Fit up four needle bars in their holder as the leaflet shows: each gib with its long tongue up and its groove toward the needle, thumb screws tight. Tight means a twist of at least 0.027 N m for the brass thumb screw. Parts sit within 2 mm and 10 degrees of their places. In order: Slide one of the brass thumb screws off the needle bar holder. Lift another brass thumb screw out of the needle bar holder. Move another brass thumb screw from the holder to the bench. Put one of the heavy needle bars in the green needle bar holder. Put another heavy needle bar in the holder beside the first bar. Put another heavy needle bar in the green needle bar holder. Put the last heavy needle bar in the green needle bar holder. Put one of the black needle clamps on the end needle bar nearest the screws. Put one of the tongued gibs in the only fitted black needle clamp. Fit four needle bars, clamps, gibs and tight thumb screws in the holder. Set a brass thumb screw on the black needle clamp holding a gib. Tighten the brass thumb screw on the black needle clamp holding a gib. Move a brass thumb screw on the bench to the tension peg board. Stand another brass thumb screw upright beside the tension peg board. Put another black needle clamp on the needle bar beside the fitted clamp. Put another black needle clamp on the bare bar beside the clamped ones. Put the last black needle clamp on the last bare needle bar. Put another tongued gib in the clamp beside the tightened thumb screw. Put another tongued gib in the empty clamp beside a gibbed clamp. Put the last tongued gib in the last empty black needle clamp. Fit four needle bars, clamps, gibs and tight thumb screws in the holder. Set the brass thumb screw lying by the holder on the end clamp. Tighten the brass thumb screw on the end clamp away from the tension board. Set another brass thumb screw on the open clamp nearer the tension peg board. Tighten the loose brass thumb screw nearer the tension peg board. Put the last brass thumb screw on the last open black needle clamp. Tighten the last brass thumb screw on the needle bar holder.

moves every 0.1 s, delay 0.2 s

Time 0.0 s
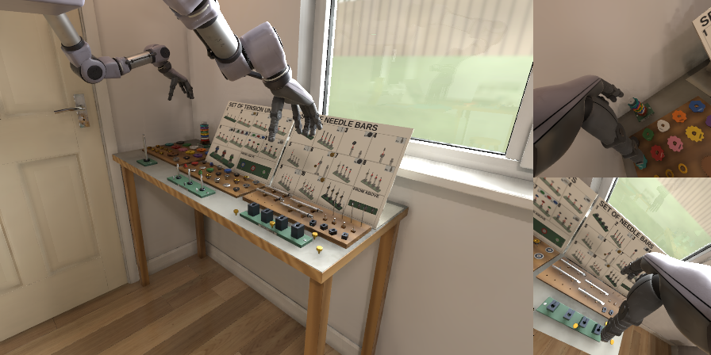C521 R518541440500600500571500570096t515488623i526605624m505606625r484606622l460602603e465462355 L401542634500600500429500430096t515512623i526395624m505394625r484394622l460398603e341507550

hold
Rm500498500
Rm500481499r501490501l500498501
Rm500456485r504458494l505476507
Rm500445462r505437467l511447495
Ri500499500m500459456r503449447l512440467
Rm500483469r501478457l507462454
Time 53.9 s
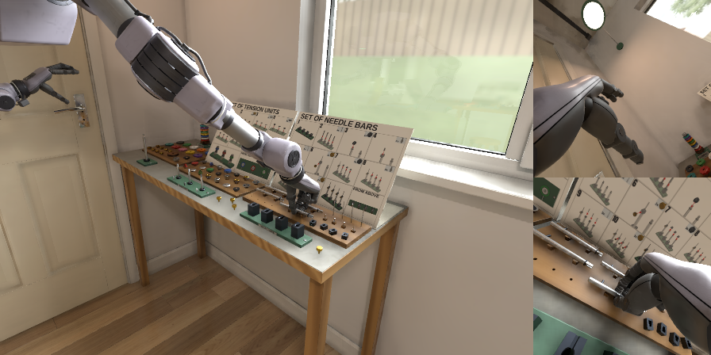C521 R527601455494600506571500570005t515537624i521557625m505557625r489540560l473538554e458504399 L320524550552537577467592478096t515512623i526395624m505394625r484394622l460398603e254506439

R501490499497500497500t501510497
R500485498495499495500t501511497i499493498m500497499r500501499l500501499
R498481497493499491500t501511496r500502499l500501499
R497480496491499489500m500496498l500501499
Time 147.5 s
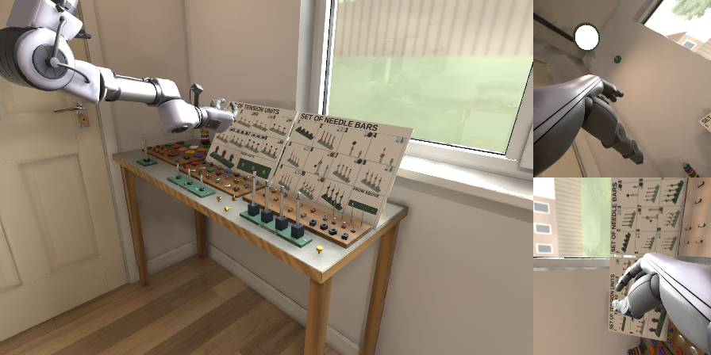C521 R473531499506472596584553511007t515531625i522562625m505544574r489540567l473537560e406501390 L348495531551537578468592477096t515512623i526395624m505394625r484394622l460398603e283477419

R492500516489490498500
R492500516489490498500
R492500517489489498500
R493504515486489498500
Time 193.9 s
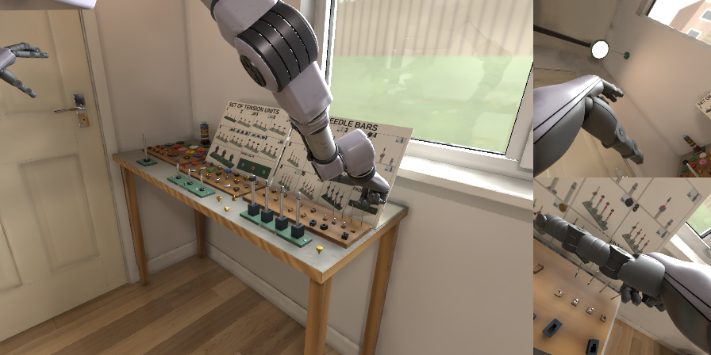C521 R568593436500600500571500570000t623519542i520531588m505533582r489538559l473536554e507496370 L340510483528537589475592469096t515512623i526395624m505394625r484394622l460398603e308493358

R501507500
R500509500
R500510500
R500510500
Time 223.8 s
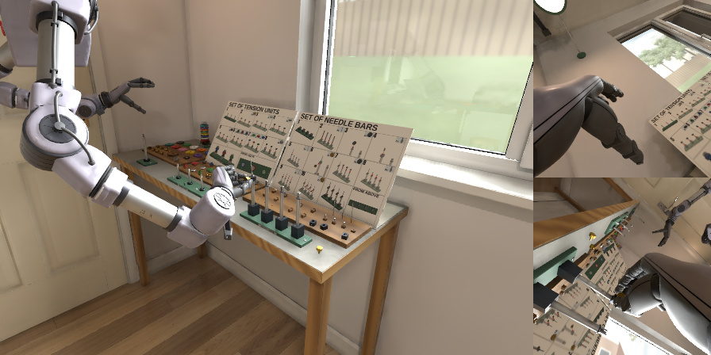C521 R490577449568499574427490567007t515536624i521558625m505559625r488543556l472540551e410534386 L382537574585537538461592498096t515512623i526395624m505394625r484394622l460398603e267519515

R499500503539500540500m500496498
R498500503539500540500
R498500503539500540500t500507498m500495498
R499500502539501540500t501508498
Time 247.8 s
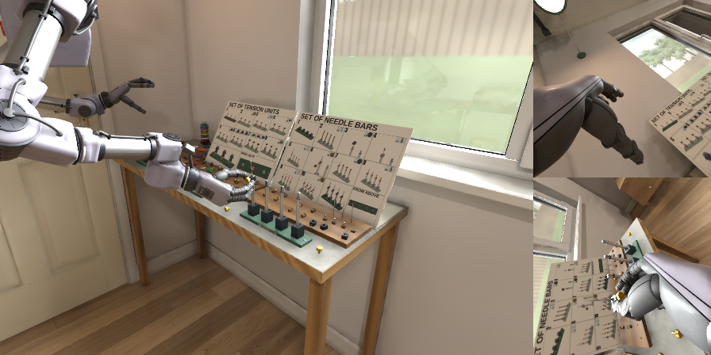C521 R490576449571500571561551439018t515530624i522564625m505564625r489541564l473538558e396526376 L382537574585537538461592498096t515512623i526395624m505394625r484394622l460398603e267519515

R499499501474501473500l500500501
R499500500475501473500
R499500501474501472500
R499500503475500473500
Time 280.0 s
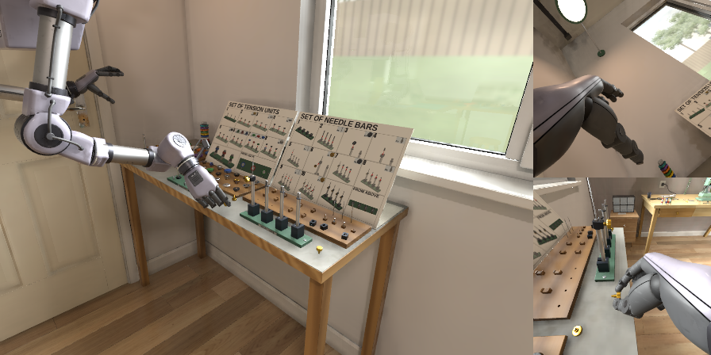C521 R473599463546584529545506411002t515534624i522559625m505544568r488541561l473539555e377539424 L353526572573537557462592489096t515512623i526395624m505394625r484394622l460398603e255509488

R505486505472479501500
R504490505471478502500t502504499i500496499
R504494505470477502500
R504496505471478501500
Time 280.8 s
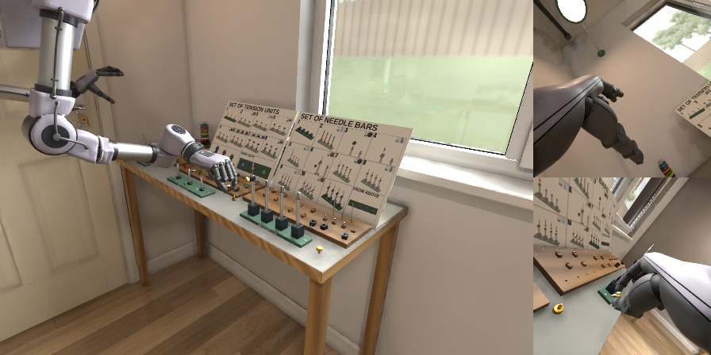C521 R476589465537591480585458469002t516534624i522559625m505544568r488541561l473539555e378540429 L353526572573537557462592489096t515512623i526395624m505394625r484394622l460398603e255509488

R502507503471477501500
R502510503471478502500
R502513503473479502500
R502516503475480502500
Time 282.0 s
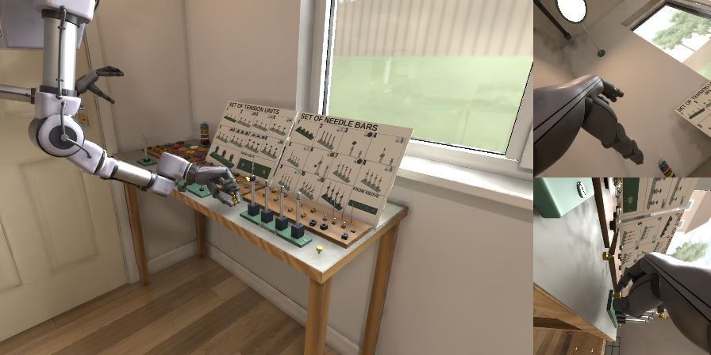C521 R479601467560557444577478560002t516534624i522559625m505544568r488541561l473539555e384541426 L353526572573537557462592489096t515512623i526395624m505394625r484394622l460398603e255509488

hold
R500501500t501503499i499497499
R500503500500500499500
R500505500500500498500t501502500i500498500m500500501r500500501l500500501
R499505500501500498500
R499504500501500498500m500500502
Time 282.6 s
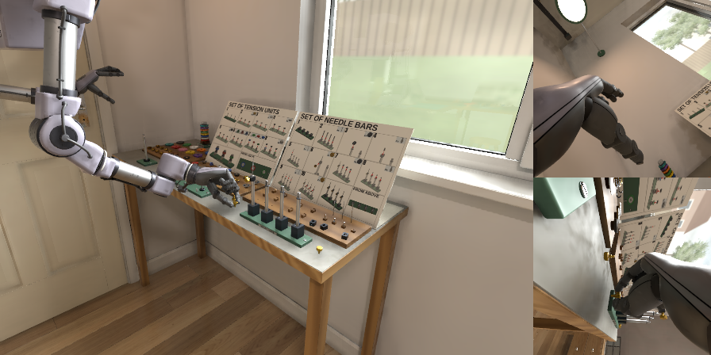C521 R480601467560557444577477560003t516534624i522559625m505544568r488541561l473539555e384541426 L353526572573537557462592489096t515512623i526395624m505394625r484394622l460398603e255509488

R500504500i500498499r500499501
Rt500502499l500499501
R500501500m500500501r500500501
hold
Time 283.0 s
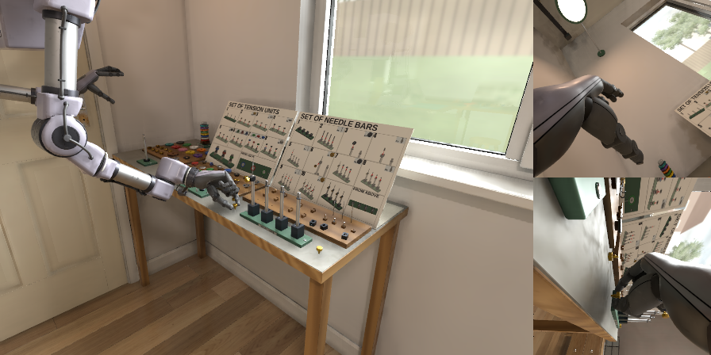C521 R479603467562555444576475559003t516533625i522560626m505544570r489541562l473539556e385541427 L353526572573537557462592489096t515512623i526395624m505394625r484394622l460398603e255509488

Ri500499500r500500501
Rt500502500
hold
Rt500501500
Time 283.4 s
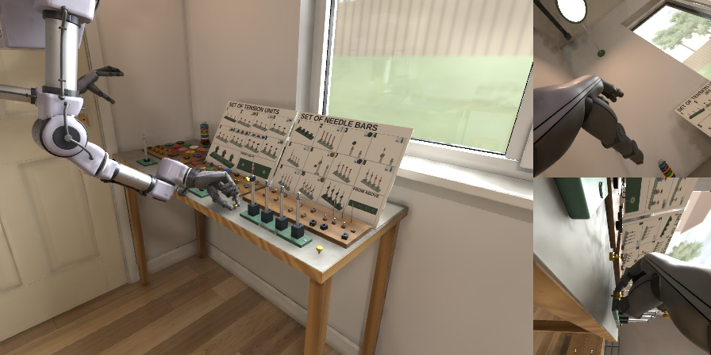C521 R479603467562555444576475560003t516533624i522560625m505544571r489541563l473538557e385541427 L353526572573537557462592489096t515512623i526395624m505394625r484394622l460398603e255509488

Ri500499500
Rt500499500i500501500
hold
Rt500499500i500501500
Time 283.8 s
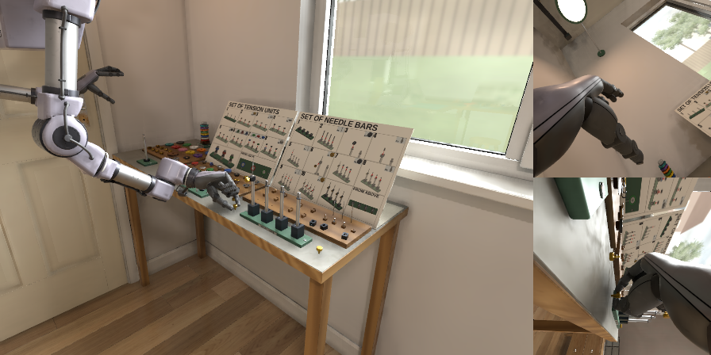C521 R479603467562555444576475560003t515533625i522560626m505544571r489540564l473538557e385541427 L353526572573537557462592489096t515512623i526395624m505394625r484394622l460398603e255509488

Rt500498500i500502500
Rt500497500i500502500m500500502r500500501l500500501
Ri500502500r500500502l500500502
Rm500500502
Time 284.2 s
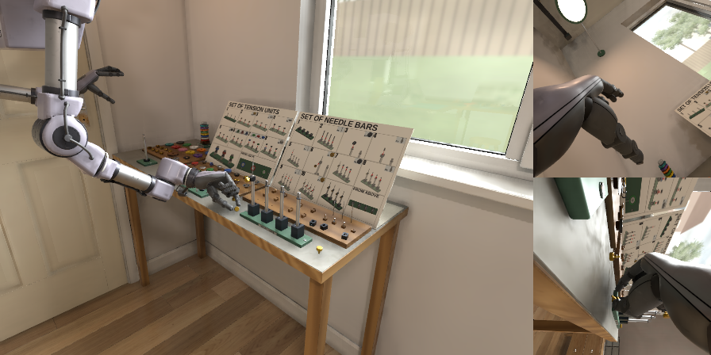C521 R479603467562555444576475560005t515532625i522562626m505544571r489540564l473538557e385541427 L353526572573537557462592489096t515512623i526395624m505394625r484394622l460398603e255509488

hold
Rm500500501r500500501l500500501
hold
hold
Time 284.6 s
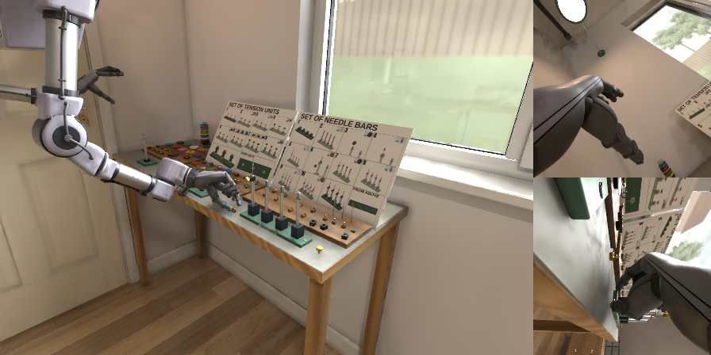C521 R479603467562555444576475560009t515530625i522563626m505544573r489540565l473538559e385541427 L353526572573537557462592489096t515512623i526395624m505394625r484394622l460398603e255509488

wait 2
R500499500
R500496500
R499493501
R498490502
R498489502
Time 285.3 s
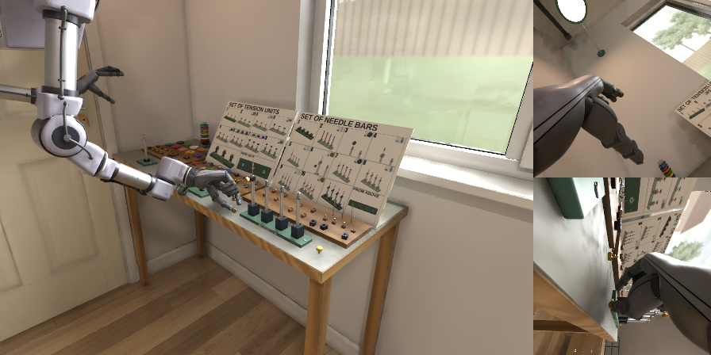C521 R479602467562555444576475560009t515530624i522564626m505544574r489540566l473538559e385541426 L353526572573537557462592489096t515512623i526395624m505394625r484394622l460398603e255509488

R498489502
R498491502
R498494501
hold
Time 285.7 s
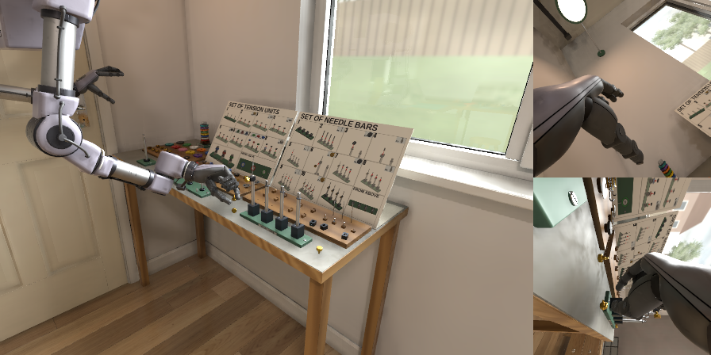C521 R479598468562555444576475560009t515530624i522564626m505544574r489540566l473538559e382541426 L353526572573537557462592489096t515512623i526395624m505394625r484394622l460398603e255509488

hold
hold
R501499500502501502500t500499500i500501500
R502498499505503505500
R502497497510505509500
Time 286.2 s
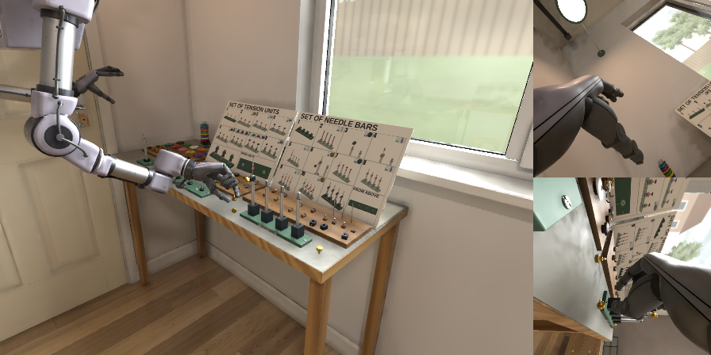C521 R478597468562555444576475560009t515530624i522564626m505544574r489540566l473538559e381540426 L353526572573537557462592489096t515512623i526395624m505394625r484394622l460398603e255509488

R502497495515507512500
R503496493519510515500
R504496491521511517500
R504497491522511517500
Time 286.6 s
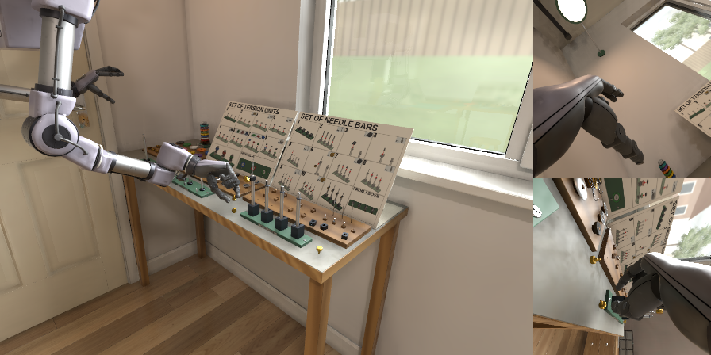C521 R479597467551570449583476551010t515529625i522564626m505544574r489540566l473538559e381540425 L353526572573537557462592489096t515512623i526395624m505394625r484394622l460398603e255509488

R504500491520510516500
R503503493515508513500
R503506495511505510500
R502507496507503506500
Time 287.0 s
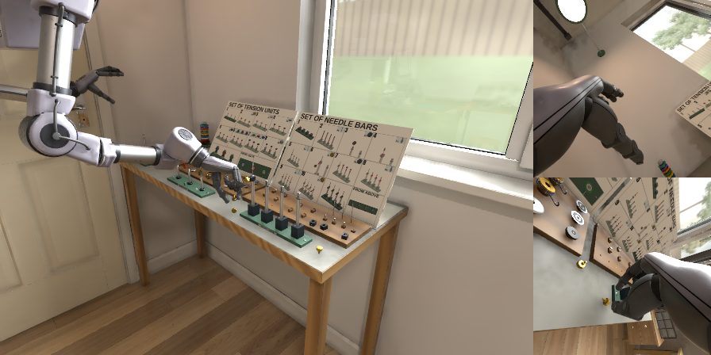C521 R479597464526592469594484531010t515529625i522564626m505544574r489540566l473538559e384539419 L353526572573537557462592489096t515512623i526395624m505394625r484394622l460398603e255509488

R501505497
R500503499
hold
hold
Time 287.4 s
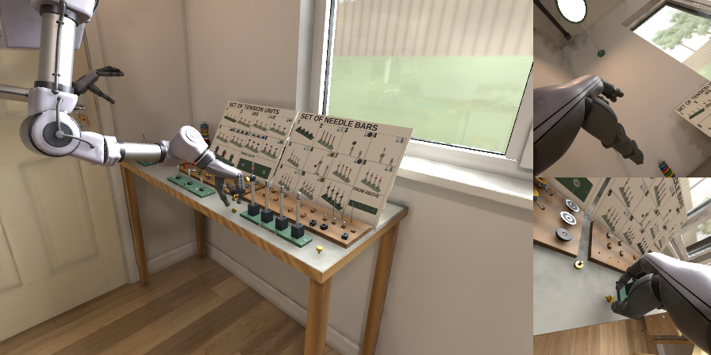C521 R480599462515596479596490525010t515529625i522564626m505544574r489540566l473538559e388538414 L353526572573537557462592489096t515512623i526395624m505394625r484394622l460398603e255509488

hold
hold
R500503500500502500500
R501506500500503500500
R502508499500504500500
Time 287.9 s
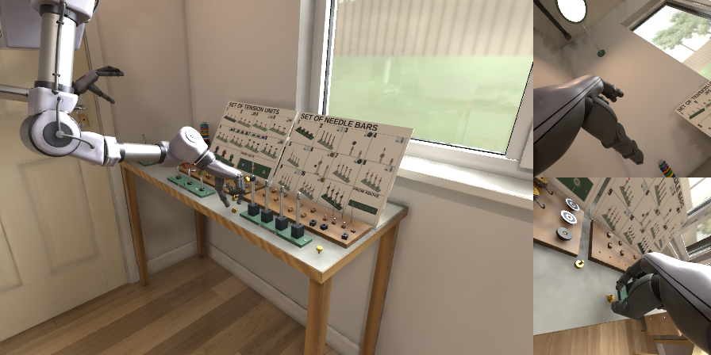C521 R480599462515596479596490525010t515529625i522564626m505544574r489540566l473538559e388538415 L353526572573537557462592489096t515512623i526395624m505394625r484394622l460398603e255509488

R502508499500504500500
R501508498500503501500
R501507498
R501505498
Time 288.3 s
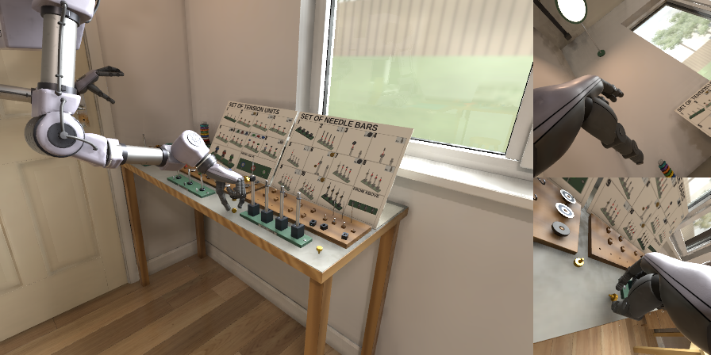C521 R480603462514596478598490519010t515529625i522564626m505544574r489540566l473538559e389539417 L353526572573537557462592489096t515512623i526395624m505394625r484394622l460398603e255509488

R501503499
R500502500
hold
hold
R500503499
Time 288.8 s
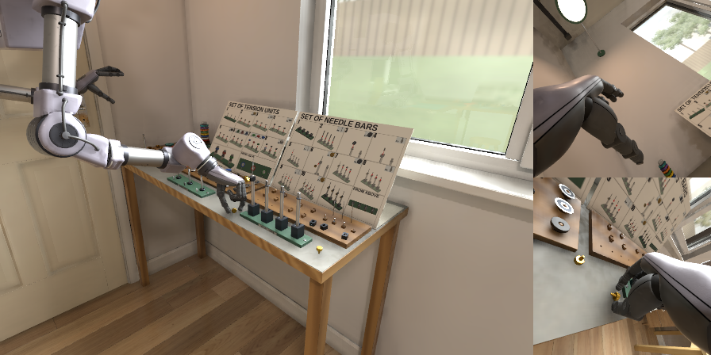C521 R481604462513597478598491519011t515528624i522564626m505544574r489540566l473538559e390539417 L353526572573537557462592489096t515512623i526395624m505394625r484394622l460398603e255509488

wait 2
Rt501503500i500498500
Rt500506500i499495500
hold
Rt501505499i500496499r500500499
R500503499t502506498i500495498m500500497r500500497l500500498
hold
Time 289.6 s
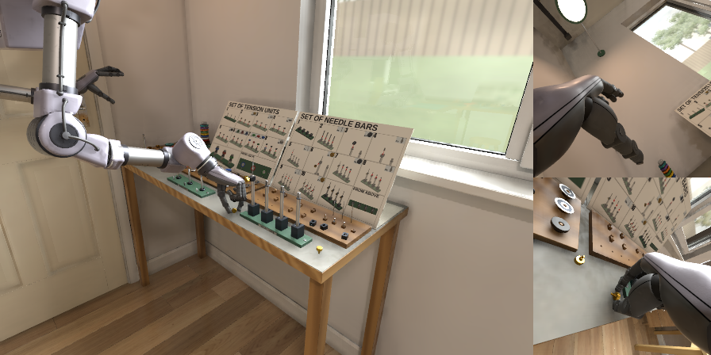C521 R481604462513597478598491519005t514531625i522560626m505544574r489540566l473538559e390539417 L353526572573537557462592489096t515512623i526395624m505394625r484394622l460398603e255509488

Rm500500497r500500497l500500497
Rm500500497r500501498
Rr500501498l500501498
hold
Rm500500499r500500499
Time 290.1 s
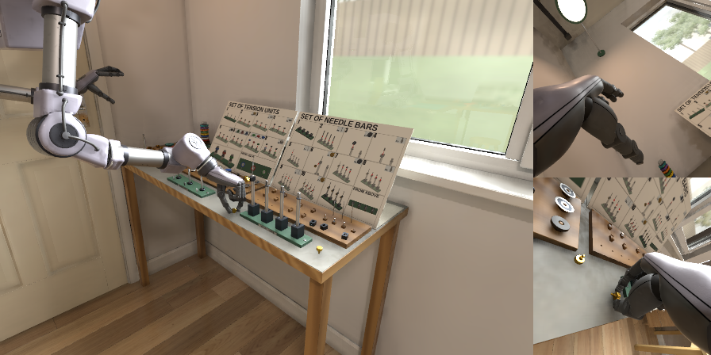C521 R481605461513597478598491519003t514532624i521558625m505544570r489541562l473538556e390539417 L353526572573537557462592489096t515512623i526395624m505394625r484394622l460398603e255509488

hold
R500500500
R499497501
R496494504500497499500
R490491509500493499500
R482491517500488500500
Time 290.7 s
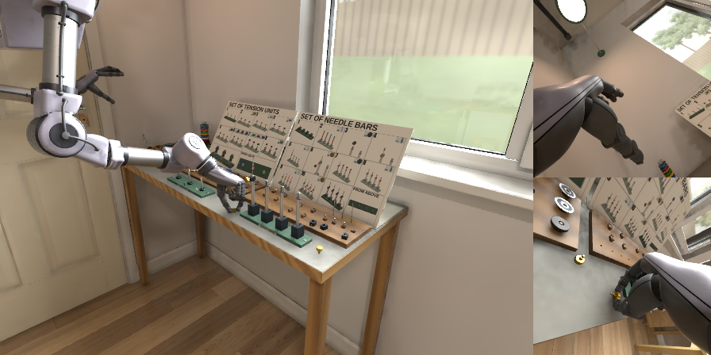C521 R480604462513597478598491519003t515533624i521558625m505544568r488541561l473539555e390539417 L353526572573537557462592489096t515512623i526395624m505394625r484394622l460398603e255509488

R476493524500485500500t500504500
R475498526500484500500
R477502523500486500500
R486504515501491500500
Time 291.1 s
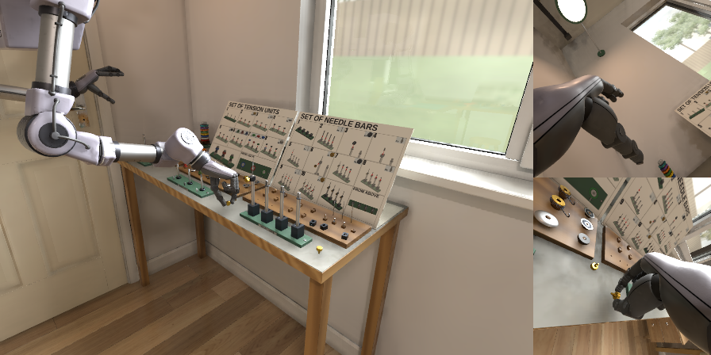C521 R474601468517596480594490533003t515533624i521558625m505544568r488541561l473539555e383539418 L353526572573537557462592489096t515512623i526395624m505394625r484394622l460398603e255509488

R493504507501495500500
R498503502
hold
hold
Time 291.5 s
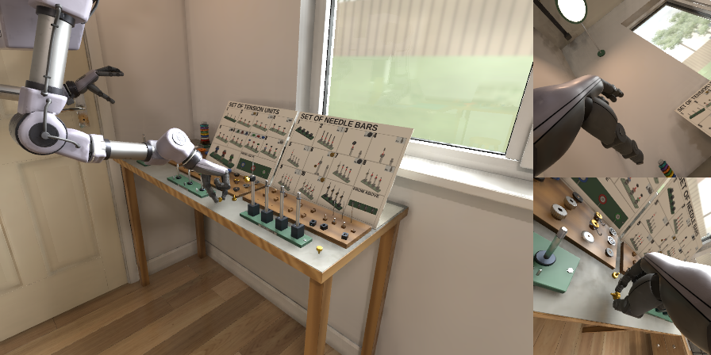C521 R468602475520596483588490546003t514533624i521558625m505544568r488541561l473539555e376538422 L353526572573537557462592489096t515512623i526395624m505394625r484394622l460398603e255509488

R500500500
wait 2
R500502500t500503499i500498500
R500503500t500502499m500500501
R500504500i500498500r500500501
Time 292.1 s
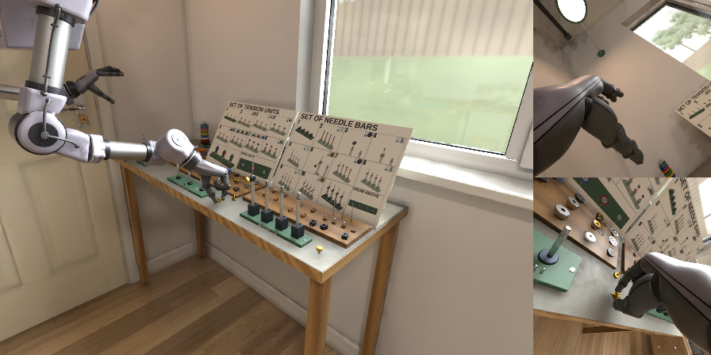C521 R468602475520596483588490547003t514533624i521558625m505544568r488541561l473539555e376538422 L353526572573537557462592489096t515512623i526395624m505394625r484394622l460398603e255509488

R500504500t501501500l500500501
R500503500m500500501r500500502
R500502500i500499500m500500502
hold
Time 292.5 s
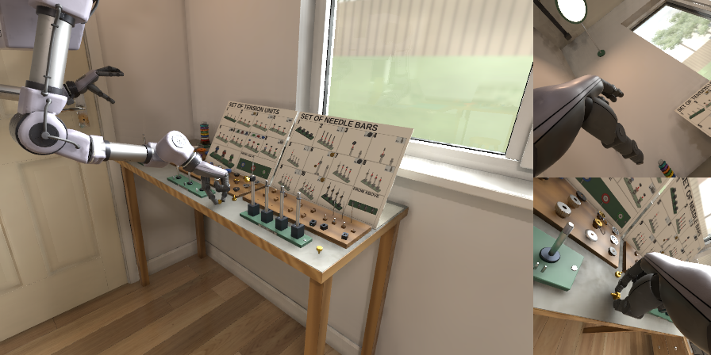C521 R467604475520596483588490547003t514533624i521559626m505544569r489541561l473539556e376538422 L353526572573537557462592489096t515512623i526395624m505394625r484394622l460398603e255509488

Rr500499501l500499501
hold
Rm500500501
Rt500501500i500499500
